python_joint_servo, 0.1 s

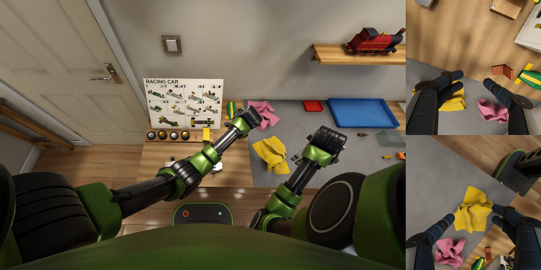R joints 35 -8 131 -12 -87 -163, 357 -444 993, -2 3 -100, -57 82 4, 67, tips 0 -43 146, 12 41 147, -12 41 147. L joints -47 28 72 -30 -77 -116, 520 -197 920, -3 -12 -99, 97 23 -5, 35, tips 0 27 145, 12 -26 147, -12 -26 147. Torso joints 697. Base. Head 0 62. Camera 97 -3 1684, 47 0 -88, 0 -100 0
right.servo_j([0.616, -0.132, 2.289, -0.213, -1.526, -2.852])
right.gripper.move(0.067)
right.move_thumb(0.000, -0.043, 0.146)
right.move_index(0.012, 0.041, 0.147)
right.move_middle(-0.012, 0.041, 0.147)
left.servo_j([-0.822, 0.487, 1.254, -0.516, -1.337, -2.025])
left.gripper.move(0.035)
left.move_thumb(0.000, 0.027, 0.145)
left.move_index(0.012, -0.026, 0.147)
left.move_middle(-0.012, -0.026, 0.147)
torso.move(0.697)
base.move(0.000, 0.000, 0.000)
head.move(0.000, 1.084)

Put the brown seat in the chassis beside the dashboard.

right.servo_j([0.618, -0.132, 2.290, -0.212, -1.526, -2.853])
right.move_thumb(0.000, -0.042, 0.145)
right.move_index(0.012, 0.042, 0.147)
right.move_middle(-0.012, 0.042, 0.147)
left.servo_j([-0.713, 0.553, 1.116, -0.455, -1.239, -1.845])
left.gripper.move(0.025)
left.move_thumb(0.000, 0.021, 0.144)
left.move_index(0.012, -0.021, 0.146)
left.move_middle(-0.012, -0.021, 0.146)
